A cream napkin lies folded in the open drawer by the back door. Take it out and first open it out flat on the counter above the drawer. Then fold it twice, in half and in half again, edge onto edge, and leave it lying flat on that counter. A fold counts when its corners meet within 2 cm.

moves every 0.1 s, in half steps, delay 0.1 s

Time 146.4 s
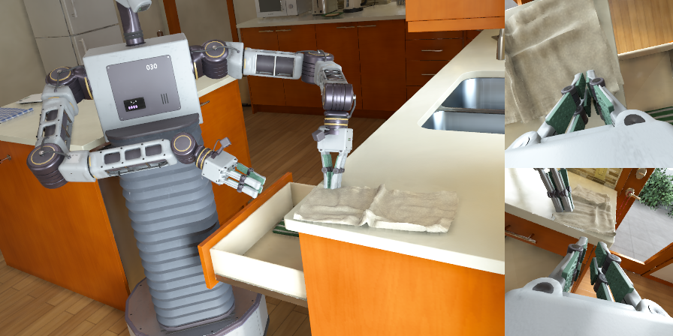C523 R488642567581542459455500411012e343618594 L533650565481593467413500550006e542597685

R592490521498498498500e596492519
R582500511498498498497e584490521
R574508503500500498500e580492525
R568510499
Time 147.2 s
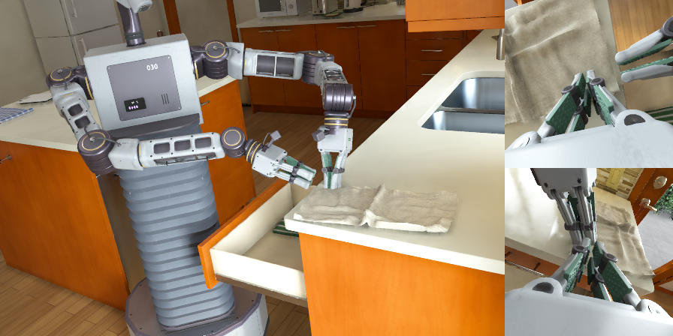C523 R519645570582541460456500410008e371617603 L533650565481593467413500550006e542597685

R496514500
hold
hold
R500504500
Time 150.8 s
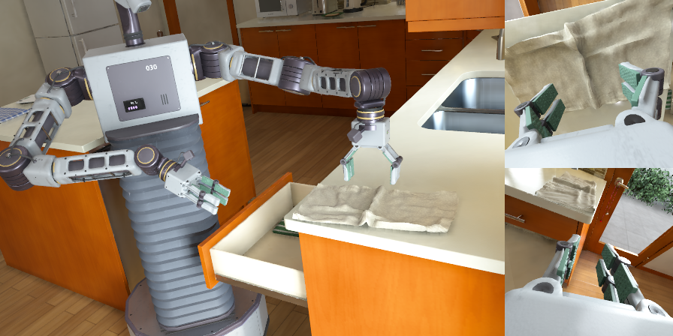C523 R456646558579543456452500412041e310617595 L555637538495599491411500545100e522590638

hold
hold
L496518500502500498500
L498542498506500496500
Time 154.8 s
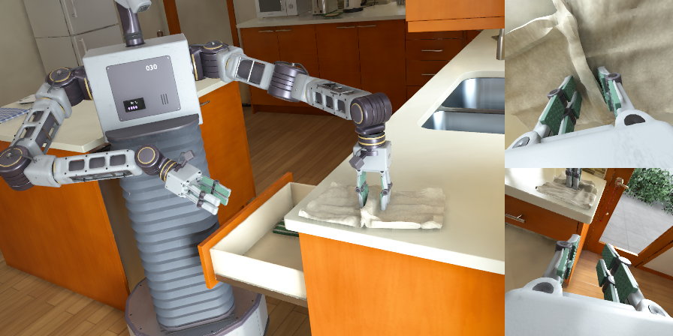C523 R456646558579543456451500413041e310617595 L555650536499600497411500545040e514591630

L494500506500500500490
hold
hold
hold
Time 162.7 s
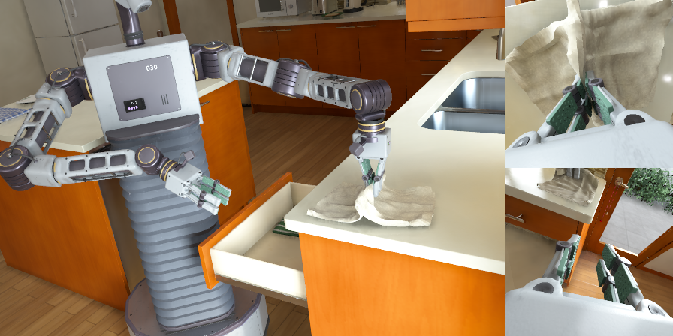C523 R456646558579543456452500413041e310617595 L556639537498600497411500545003e517588633

L496422512496498502500
L498416514492496504500e516470514
L498412514488494506500
L496414516488492508500
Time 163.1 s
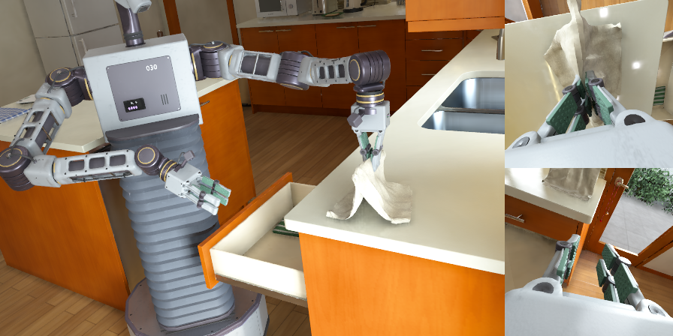C523 R456646558579543456451500413041e310617595 L556622539496600491409500542003e522583638

L492426514490490508500
L490454508496480506500
L490478504500468506500
L490492504504464508500
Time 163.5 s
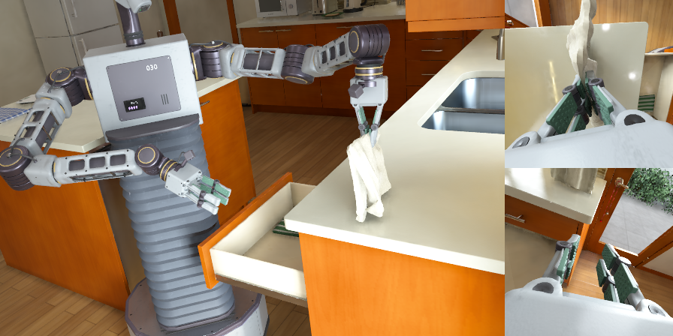C523 R456646558579543456451500413041e310617595 L554611540493599486404497528003e525582640

L490494506504464508500
L488492506502464506500
L488492506502464506500
L488492506502464508500
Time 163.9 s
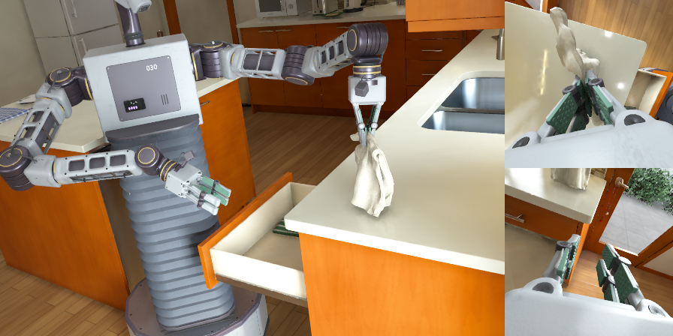C523 R456646558579543456452500413041e310617595 L553611541491599486400491501003e525583641

L486494504504464508500
L486494504504464506500
L486492504502464506500
L488492504502464506500e498498498
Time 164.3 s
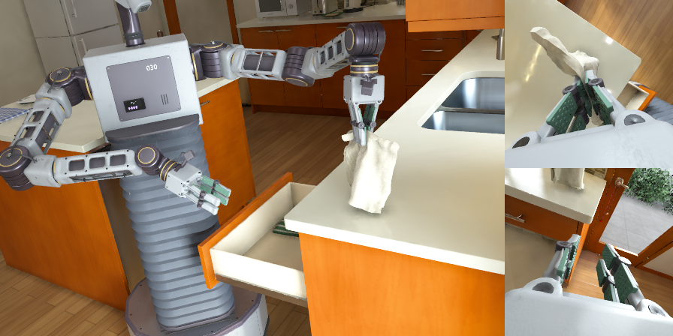C523 R456646558579543456451500413041e310617595 L551610541490598485404486474003e526584642

L488494506502464508500e500496498
L486492504502464506500
L486494504504464506500
L488492504504464508500
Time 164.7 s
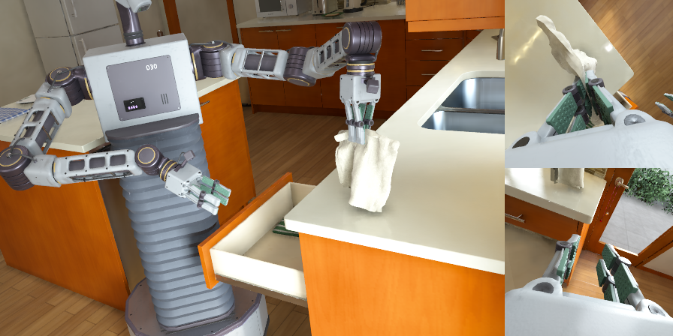C523 R456646558579544456451500413041e310617595 L549609542489598485416483449003e527584643

L488492504502464508500
L488492506502464506500
L488492506502464506500
L488494504502466506500
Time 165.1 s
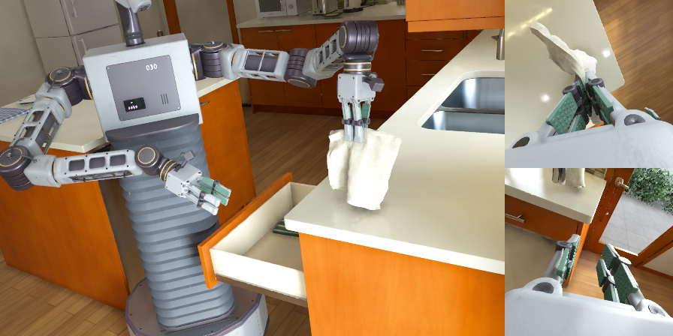C523 R456646558579543456451500413041e310617595 L547608542488598483434480428003e527586644

L488494504502470506500
L492494502502482504500
hold
L496496502
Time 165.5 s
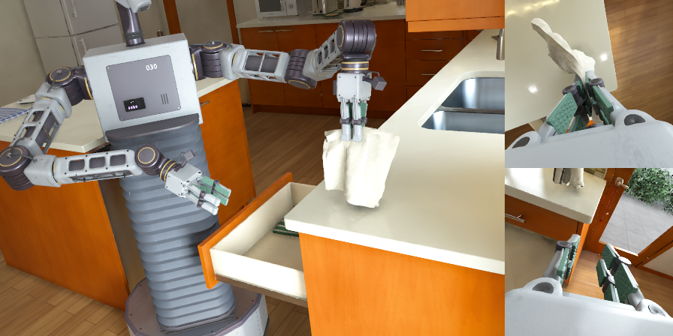C523 R456646558579543456451500413041e310617595 L546608542488598483445479419003e527586644

hold
hold
hold
hold
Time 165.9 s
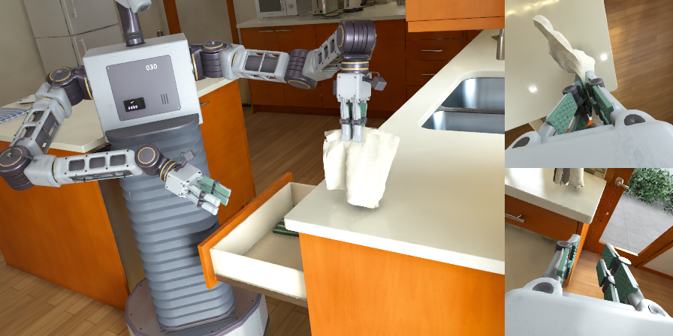C523 R456646558579543456451500413041e310617595 L546608542488598483445479419003e527586644

hold
hold
hold
hold
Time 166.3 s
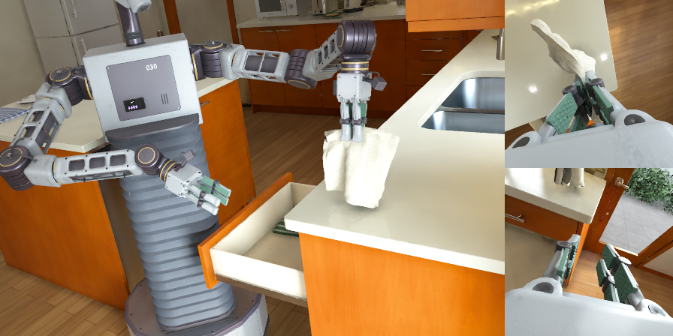C523 R456646558579543456451500413041e310617595 L546608542488598483445479419003e527586644

hold
hold
hold
hold
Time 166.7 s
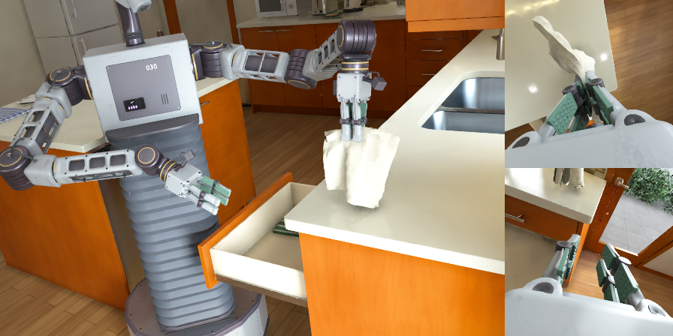C523 R456646558579543456451500413041e310617595 L546608542488598483445479419003e527586644

hold
hold
hold
hold
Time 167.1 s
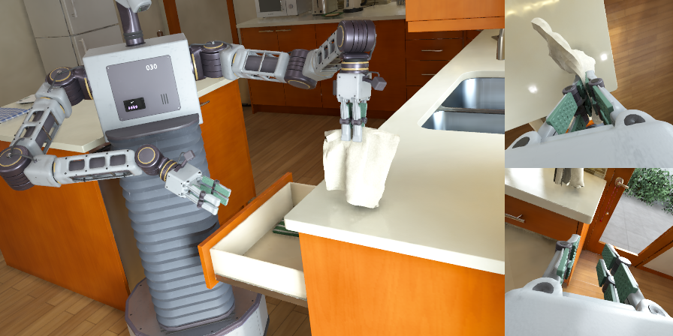C523 R456646558579543456451500413041e310617595 L546608542488598483445479419003e527586644

hold
L478492480496498502500
L457488457490498504500
L443486441488500506500
L441486437488500508500
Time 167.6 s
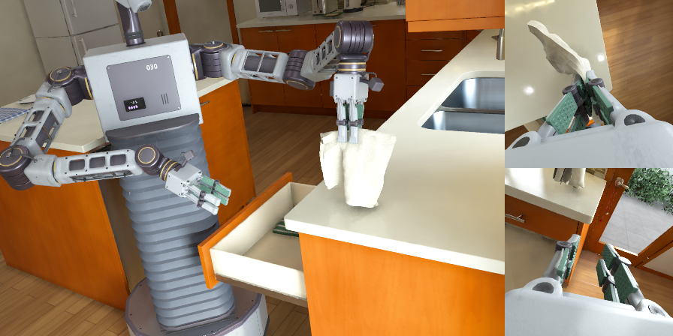C523 R456646558579543456451500413041e310617595 L540607536486597479446474420003e523586639

L441490435488500508500
L441494435486500508500
L439500437486500506500
L439506437488500506500
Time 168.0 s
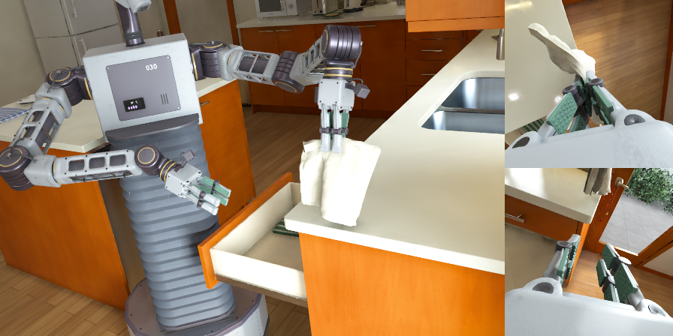C523 R456646558579543456451500413041e310617595 L528606521479593471448464423003e515585630

L443520441490500506500
L449534447490498506500
L467552467
L484564486e486520492
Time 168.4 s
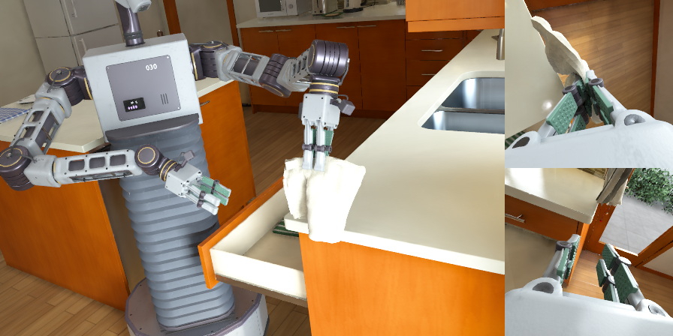C523 R456646558579543456451500413041e310617595 L516612508475590465450457425003e507586624

L494570498498500500500
L496572504
L496572504
L498570506
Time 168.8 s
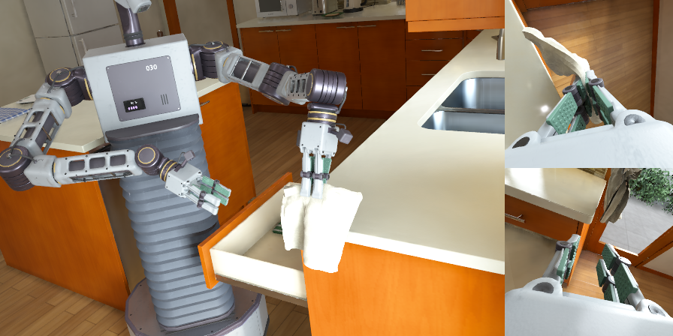C523 R456646558579543456452500413041e310617595 L516628507475590464450456425003e508593626

L504558514
L512546526
L519526536498500500500
L523510542496500502500
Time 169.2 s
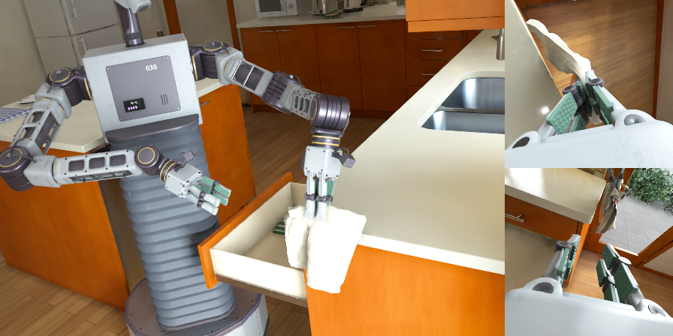C523 R456646558579543456451500413041e310617595 L517641510475590464450456425003e512601631

L525502544
L527502544498500502500
L527500544498500502500e529510540
L527500546496500502500e531510538
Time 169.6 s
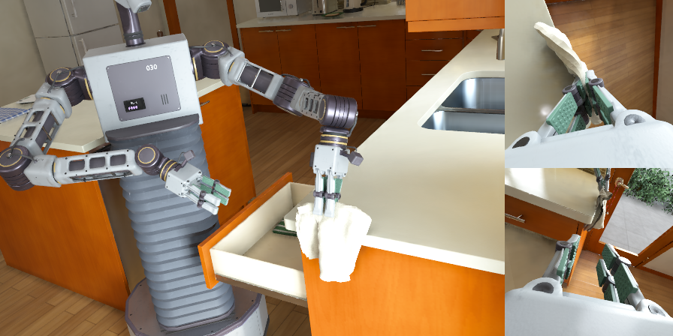C523 R456646558579543456452500413041e310617595 L524643519474589461450454427003e520606641

L531500552496500504500e531512546
L533500555494500504500e533512549
L535498557494500504500
L535498557494500504500
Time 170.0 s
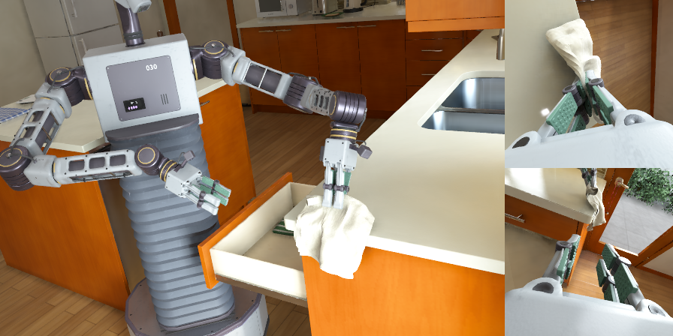C523 R456646558579543456452500413041e310617595 L531644529472586458452450428003e528608654

L535498555494500504500
L535498555494502504500
L535498557496502504500
L535500557496500504500
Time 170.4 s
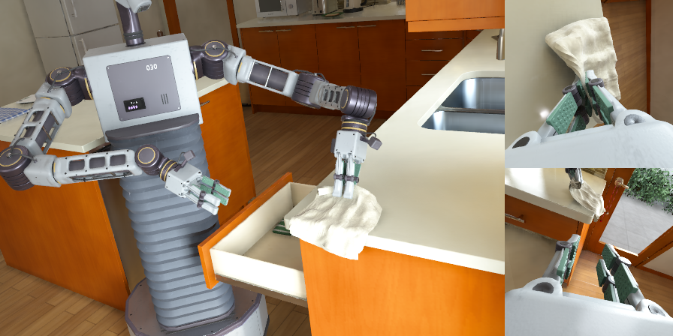C523 R456646558579543456452500413041e310617595 L539644541470584455453445431003e534609667

L535500557494500504500
L533502555492500506500
L529504550484500512500e517490560
L525504544476502516500e515490560
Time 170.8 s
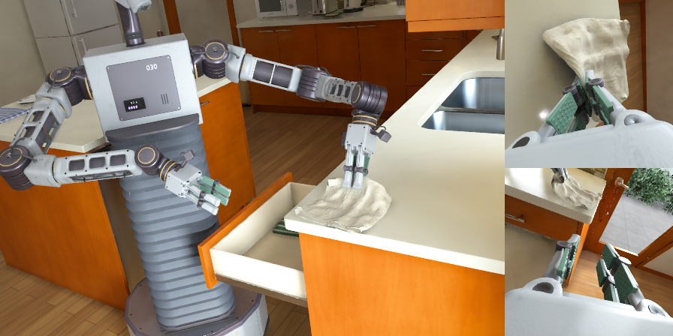C523 R456646558579543456452500413041e310617595 L546645553466580450456440434003e539607681

L523502540474502518500e509496556
L521504538474500518500
L521506536474500516500
L521504536474500516500
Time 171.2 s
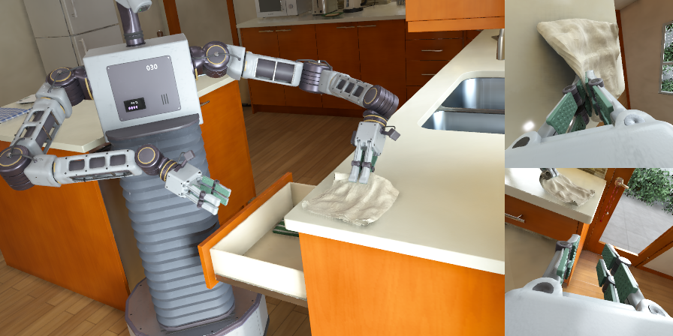C523 R456646558579544456452500413041e310617595 L552647561457564436464423447003e541606694

L516504528480500512500
L508500516490500506500
hold
hold
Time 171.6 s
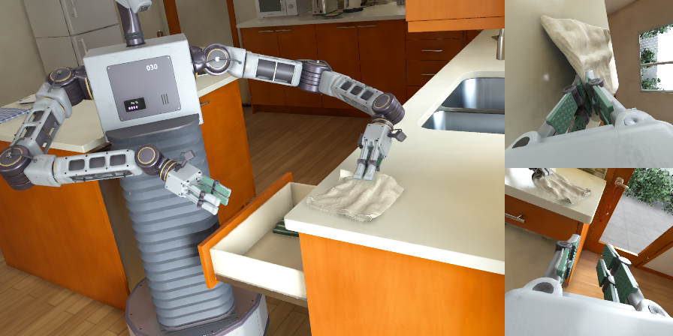C523 R456646558579543456452500413041e310617595 L555648566452553430471415456003e540607698

hold
hold
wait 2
L498496502
hold
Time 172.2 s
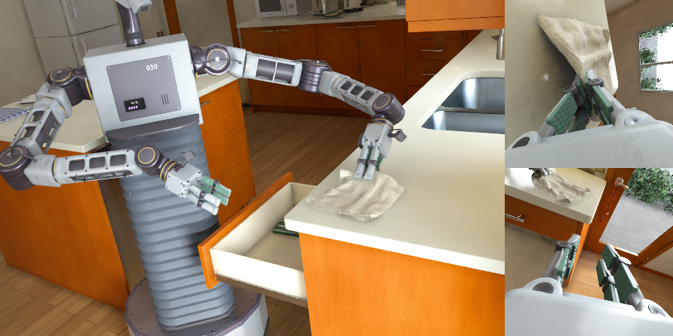C523 R456646558579543456452500413041e310617595 L555648566452553430470415456003e540607698

hold
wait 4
L498492504500500500511
L498488506500500500516
L506488516
